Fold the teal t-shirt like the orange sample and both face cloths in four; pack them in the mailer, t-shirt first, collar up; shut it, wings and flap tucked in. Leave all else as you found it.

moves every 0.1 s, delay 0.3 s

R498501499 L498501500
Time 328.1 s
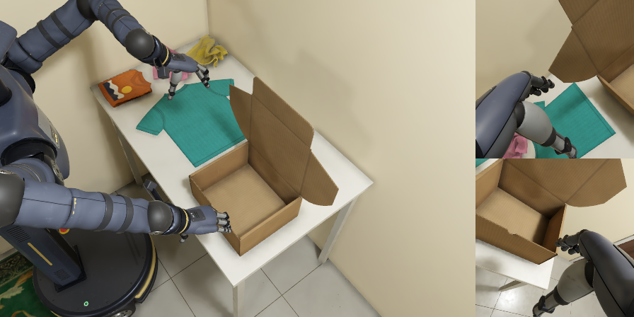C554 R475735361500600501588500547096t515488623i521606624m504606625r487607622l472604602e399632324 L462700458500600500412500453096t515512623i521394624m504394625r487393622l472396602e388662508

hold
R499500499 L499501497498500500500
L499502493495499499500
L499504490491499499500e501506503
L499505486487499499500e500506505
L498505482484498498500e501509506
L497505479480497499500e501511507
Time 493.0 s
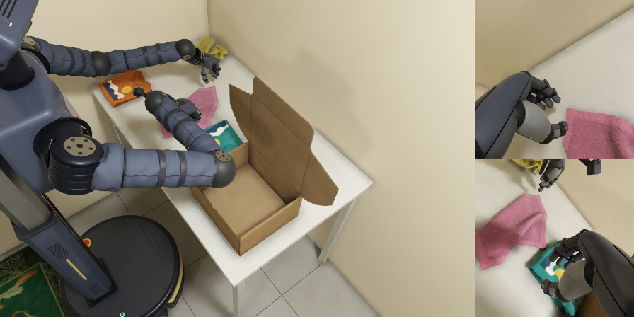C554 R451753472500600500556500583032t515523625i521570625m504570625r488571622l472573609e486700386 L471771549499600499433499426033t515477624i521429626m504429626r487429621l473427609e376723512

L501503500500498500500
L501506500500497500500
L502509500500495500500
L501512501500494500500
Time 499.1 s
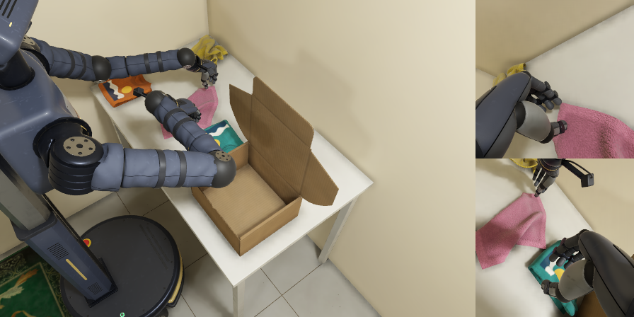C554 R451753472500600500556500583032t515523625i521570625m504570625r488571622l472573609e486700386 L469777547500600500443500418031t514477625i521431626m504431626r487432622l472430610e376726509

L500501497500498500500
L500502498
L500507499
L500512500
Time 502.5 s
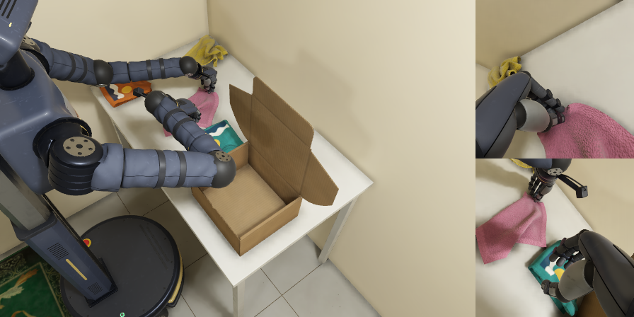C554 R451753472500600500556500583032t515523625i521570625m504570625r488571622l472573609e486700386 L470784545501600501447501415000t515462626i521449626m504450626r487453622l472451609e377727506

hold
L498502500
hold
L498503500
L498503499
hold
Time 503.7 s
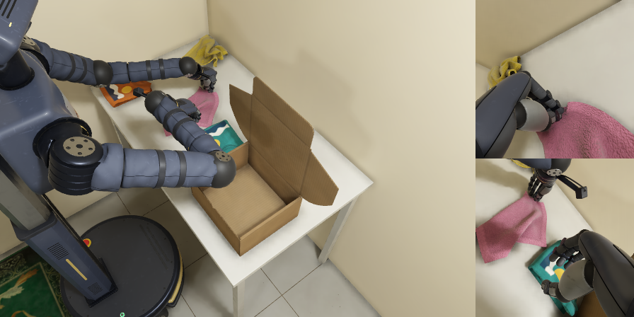C554 R451753472500600500556500583032t515523625i521570625m504570625r488571622l472573609e486700386 L469784545501600501447501415000t513456624i520451625m504451625r487453622l472451609e377728506

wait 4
L498500500
L498496501500501500500
L498493502
L499491503500501500500
L499489502500502500500
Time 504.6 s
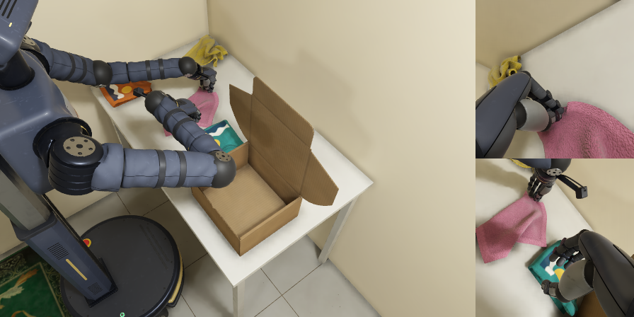C554 R451753472500600500556500583032t515523625i521570625m504570625r488571622l472573609e486700386 L469784545500600501447501415000t513456624i520451625m504451625r487453622l472451609e377728506

L499489502
L499491502500501500500
L500493502
L500496501t503493498i500503499m500502499r500496500l500496500
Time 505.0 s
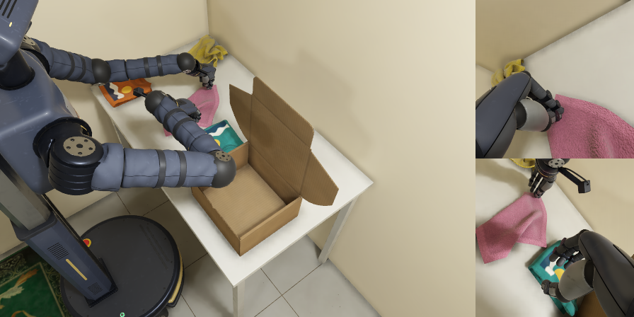C554 R451753472500600500556500583032t515523625i521570625m504570625r488571622l472573609e486700386 L468781546500600501445501417000t513456624i520451625m504450626r487453622l472451609e375727507

hold
Lt503495499i501502499m500501499
L499500500t502499500i501500500m500500499
hold
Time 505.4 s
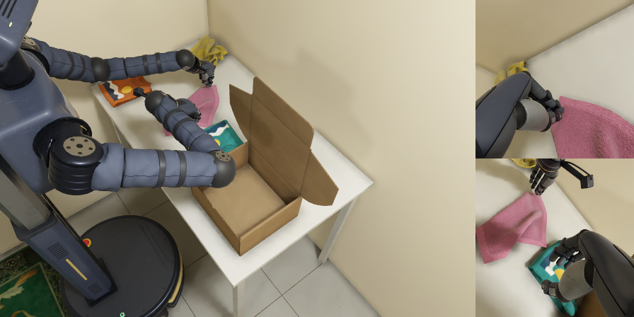C554 R451753472500600500556500583032t515523625i521570625m504570625r488571622l472573609e486700386 L468778546500600501444501417000t513457624i520450625m504450626r487452622l472450609e375727509

Lt501499499i500499500
Lm500501500
Lt501498499
Li500499500
hold
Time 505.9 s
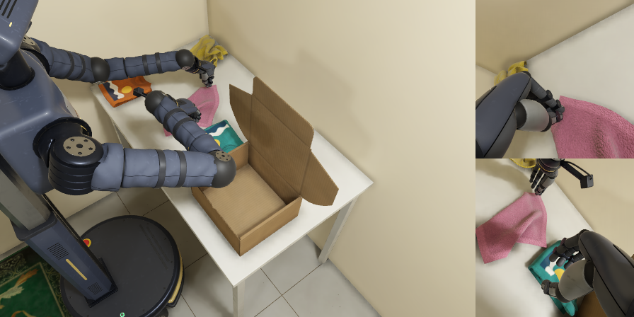C554 R451753472500600500556500583032t515523625i521570625m504570625r488571622l472573609e486700386 L468778547500600501444501417000t513458624i521450625m504449625r487449622l472448609e374727509

hold
Li501498500
Lt501498499
hold
hold
Lt501497499
Li500498500m500501499
hold
hold
Lt501496499
hold
hold
Lt501497499
hold
Li501498500
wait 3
L501500500t501500499i501495501m500499500r500498500l500498500
L501499500500499500500t500512501i502485503m500487502r500491501l497487502
L501499499500498500500t500527501i502468503m499475502r499473501l499476502
L501500499501498500500t501531500i501469501m500473500r500470500l500473500
L501500499501498499500t501522499i499476499r501478499l502481499
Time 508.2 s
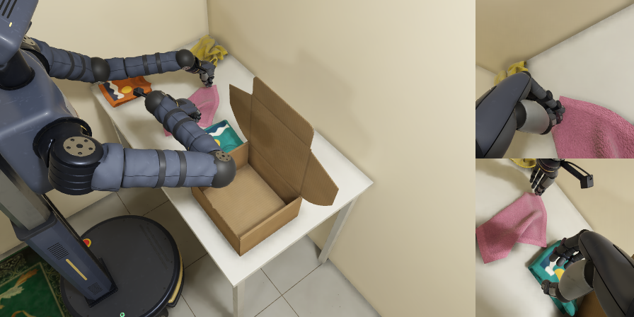C554 R451753472500600500556500583032t515523625i521570625m504570625r488571622l472573609e486700386 L468778547500600501444501417000t513459624i522451625m504449625r487448622l472446609e375727509

L501500499500497499500i498488497m501488498r501490498l502489498
L501499499500497500500i498494498l501495499
L502499499501497500500t501500500m500497500
L502500499501497500500r500499500
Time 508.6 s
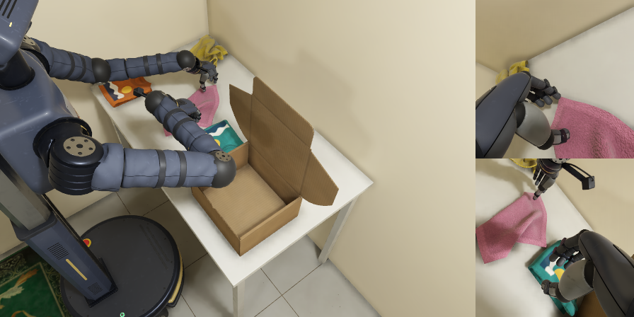C554 R451753472500600500556500583032t515523625i521570625m504570625r488571622l472573609e486700386 L469777546501600501446502416051t514488624i523422628m504423626r487420622l471419610e375727508

L502500499501497500500i500500499
L502499499500497499500t500499501i500501499
L501499499500498499500
L501500499501498500500
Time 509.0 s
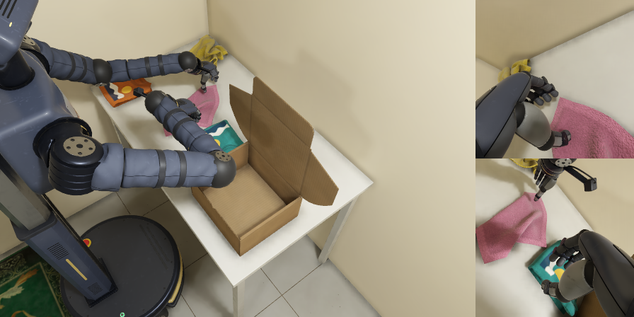C554 R451753472500600500556500583032t515523625i521570625m504570625r488571622l472573609e486700386 L469777546501600502451503413060t515491624i521416626m504417625r487416621l472415610e377727507

L501500499501498500500
L501500499500498500500
L501501500500498500500
L501506500
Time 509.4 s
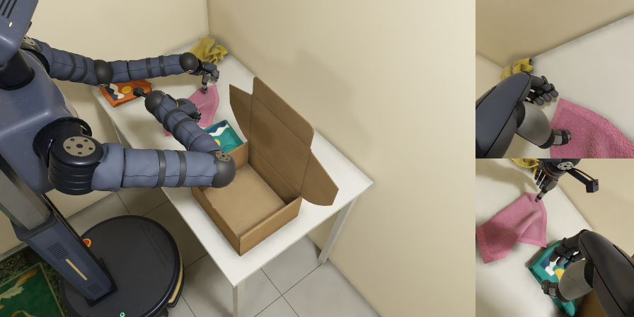C554 R451753472500600500556500583032t515523625i521570625m504570625r488571622l472573609e486700386 L470777545502600503454504411058t515490625i521417625m504417625r487416621l472414610e378727506

L500512500
L500514499
L500513499
L500510500
